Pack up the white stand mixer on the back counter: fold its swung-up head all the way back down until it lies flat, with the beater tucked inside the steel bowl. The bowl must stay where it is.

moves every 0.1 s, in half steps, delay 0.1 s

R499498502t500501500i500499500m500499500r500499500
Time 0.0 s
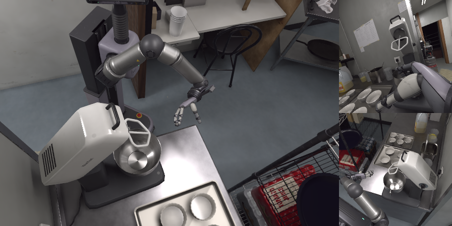C561 R547719359517530406405479476081t513490603i518589604m503590605r489590602e503669414

R491488495502502501500t500509501i500491501m500491500r500491500
R481470485506506505500t500511501i500487501m500488500r500488500
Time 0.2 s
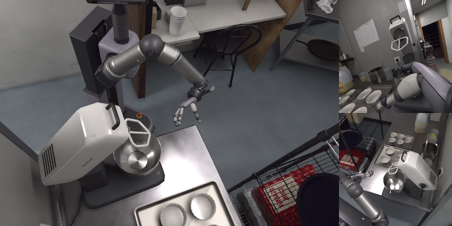C561 R547719359517530406405479476081t513490603i518588605m503589605r489589602e503669414

R466444471510512507500t500515501i500486501m500488500r500489500
R454420458513516509500t500513500i500488500m500488500r500489500
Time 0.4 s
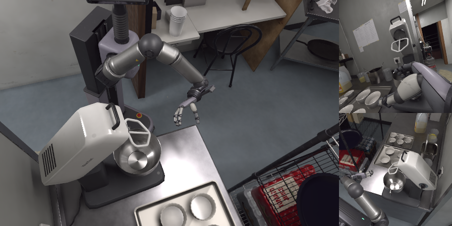C561 R545717357515532407405478477069t513498604i518579605m503580605r489580602e502668413

R446402452515516510500t500512500i500489500m500488500r500488500
R443392448515514510500t500512500i500490500m500488500r500488500
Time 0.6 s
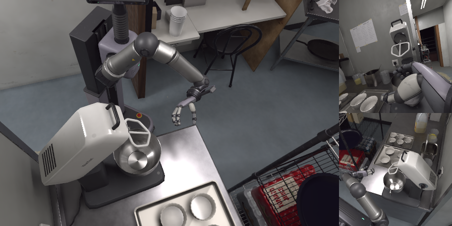C561 R541710354510536407405476481054t513506605i518571606m503574605r490575602e498665411

R444388451513512509500t500512500i500488500m500488500r500488500e440466498
R446384452510512507500t500510500i500488500m500488500r500488500e447472511
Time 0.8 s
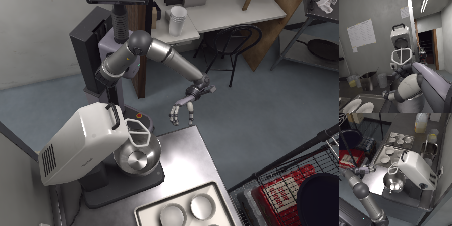C561 R536701349505541409405474483041t513513605i518565606m503566605r490567602e493662409

R449382455508510506500t500510500i500488500m500488500r500488500e453476512
R450382458508510506500t500509500i500494500m500495500r500494500e460480516
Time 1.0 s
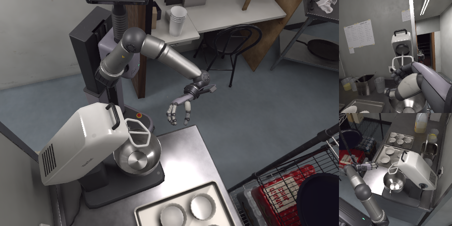C561 R532692345501544410405473486027t513519605i518558606m503559605r489560602e488659410

R447382459508508506500t500503500i500496500m500494500r500494500e466484514
R446382461506506505500t500504500e469486509
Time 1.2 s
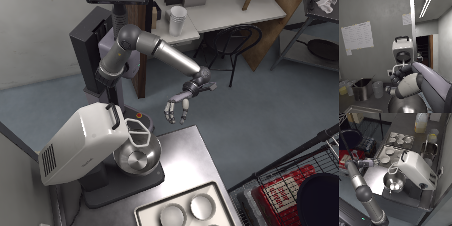C561 R527682341497546411405471488017t513524605i518553606m503555605r490555602e484657410

R444380464506506505500t500503499i500496499m500497499e473490509
R441382465506506505500t501509497i500494498m500497499e478492507
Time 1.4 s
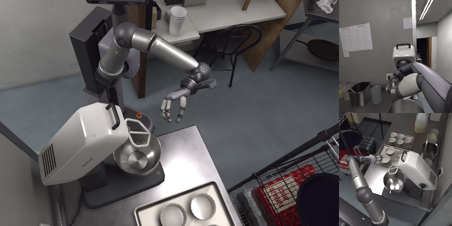C561 R523672337495548412405470489015t513525605i518552606m503552606r489553602e481656412

R438384468506506505500t500501500i500500499m500499500e482494504
R434386470507506504500i500502500e487494503
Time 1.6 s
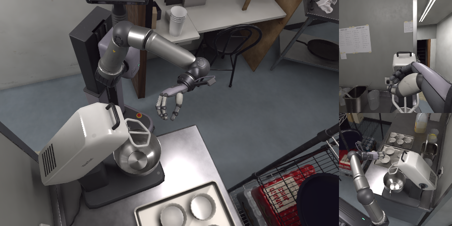C561 R518662334493550414406469490008t513530603i518549604m503551605r490552602e479655412

R427390471507506504500i500503501m500501500e488496496
R420394472510508503500m500501500e494498495
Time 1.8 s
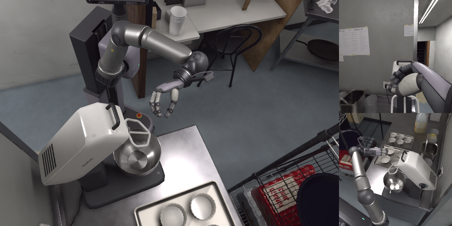C561 R512653331491552415406468491011t513528604i518551605m503551605r490552602e478655412

R412402475511508501500e491500486
R405412475513510500500e494500481
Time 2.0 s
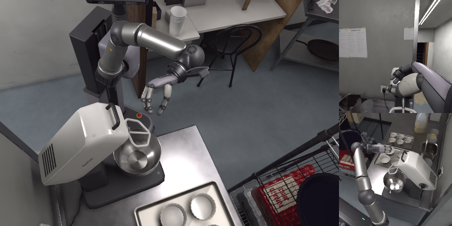C561 R505644329488555417406468492012t513527605i518551605m503552605r490552602e477655412

R395428477514512498500e491500478
R384442476517514498500e492502476
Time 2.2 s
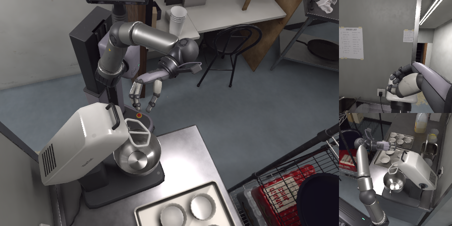C561 R497637326486558420405468493012t513527605i518551605m503552605r490552602e477655410

R376464479519518494500e491502475
R373486479523520490500e490502472
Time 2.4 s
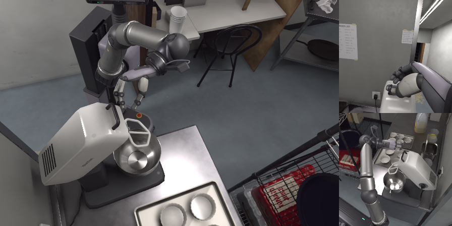C561 R487632324484562424405470496012t513527605i518551605m503552605r490552602e476655408

R373508479523522485500e487502473
R376528479524524483500e477500470
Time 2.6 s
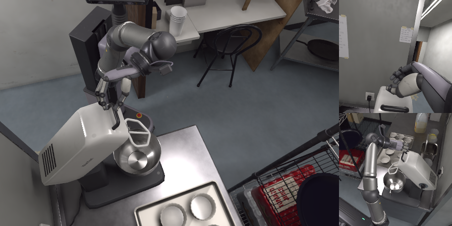C561 R476632322481568429404473499012t513527605i518551605m503552605r490552602e475655406

R380546479524524481500e472500472
R387560480524526479500e466500469
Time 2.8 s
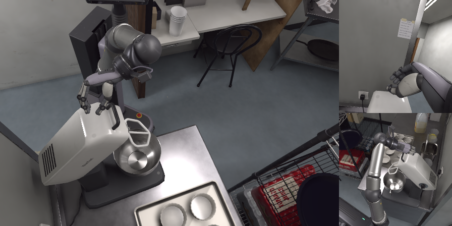C561 R465635320480574435403478504012t513527605i518551605m503552605r490552602e474655403

R395568482523524478500e461500471
R406572481523524478500e467504467
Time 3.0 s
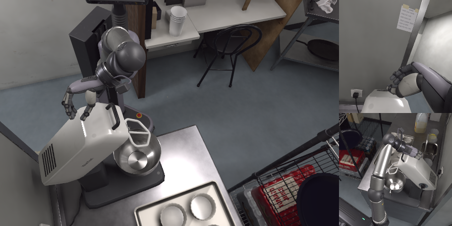C561 R455640318481580443402484510012t513527605i518551605m503552605r490552602e471655401

R422566482519520481500e474506468
R438556486515518483500e479506471
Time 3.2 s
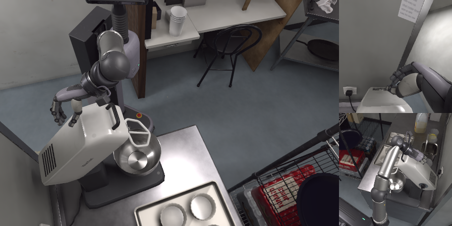C561 R447646317482584449402489516012t513527605i518551605m503552605r490552602e468655398

R462538491510512489500e483504480
R481520497505506494500e490502488
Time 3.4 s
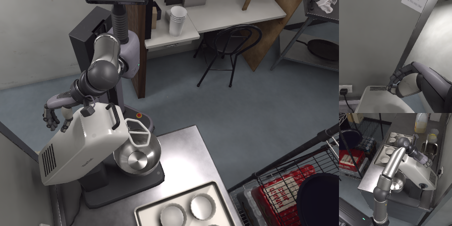C561 R442651315484587454402493520012t513527605i518551605m503552605r490552602e466655396

Re496502495
hold
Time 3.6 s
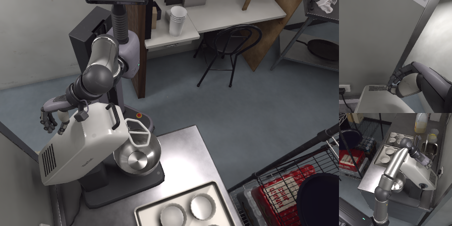C561 R441653315485588455403494521012t513527605i518551605m503552605r490552602e465656395

hold
hold
hold
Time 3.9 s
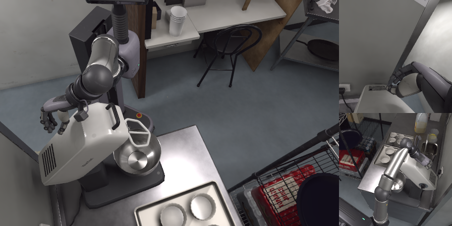C561 R441653315485588456402494521012t513527605i518551605m503552605r490552602e465656394

R501498503
R502496505
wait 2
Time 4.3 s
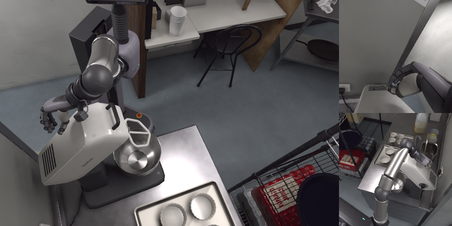C561 R441653315485588456402494521012t513527605i518551605m503552605r490552602e465656394

hold
R505498503
R520502506
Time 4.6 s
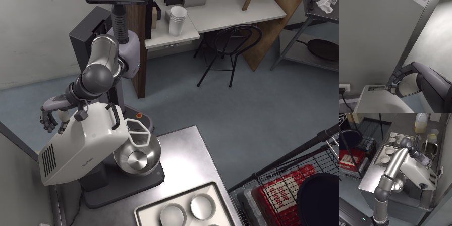C561 R441653315485588456402494521012t513527605i518551605m503552605r490552602e465656395

R538504509500502500500
R557510512
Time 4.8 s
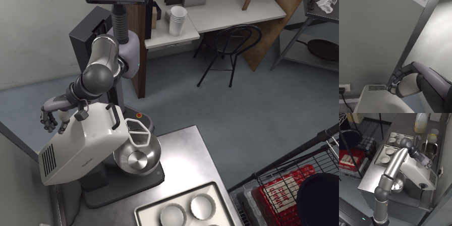C561 R441653315485588456402494521012t513527605i518551605m503552605r490552602e465656395

R568512513499502502500
R576520514499502502500
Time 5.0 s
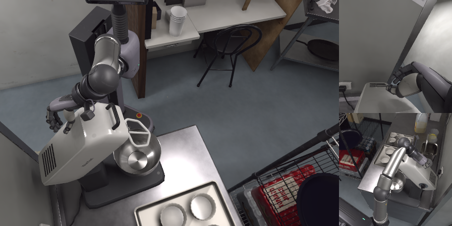C561 R445654316485588456403494522012t513527605i518551605m503552605r490552602e467656395

R579524516499504502500
R587532523e550506521
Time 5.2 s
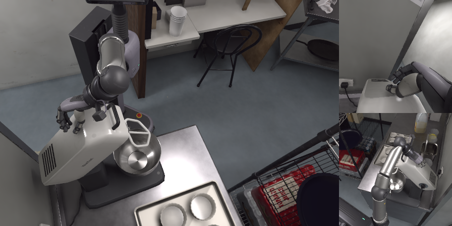C561 R451655317484588455403494523011t513528604i518551605m503552605r490552602e470656397

R598542528501504503500t497494501
R606554530501504503500t497494501
